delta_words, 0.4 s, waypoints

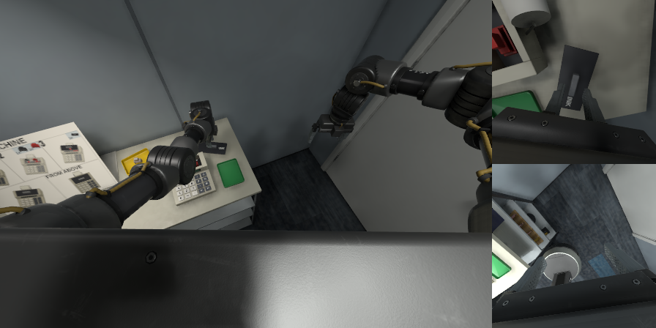R 316 613 442, 0 100 0, 100 0 -1, 110. L -172 749 526, 0 100 0, 11 0 99, 34. Camera 1604, 0 88 48, 100 0 0

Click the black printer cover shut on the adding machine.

R right 0 L down 31 away 2 tipaway 0 close 16
